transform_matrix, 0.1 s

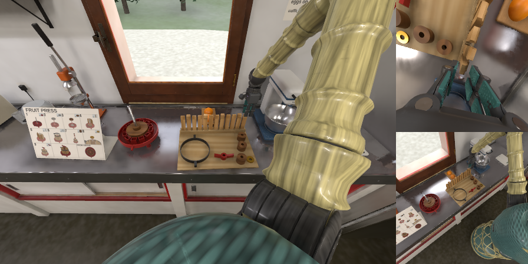R 489 -772 177, -1 -1 -100, 79 -61 0, 28. Base. Head -40 45. Camera 112 -53 753, 54 -45 -71, -64 -77 0
matrix: 0.610 0.792 -0.005 0.489 0.792 -0.610 -0.010 -0.772 -0.011 0.002 -1.000 0.177; gripper: 0.028
base: 0.000 0.000 0.000
head: -0.698 0.785

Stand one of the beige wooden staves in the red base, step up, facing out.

matrix: 0.610 0.792 -0.004 0.490 0.792 -0.610 -0.010 -0.772 -0.011 0.003 -1.000 0.158
head: -0.696 0.785
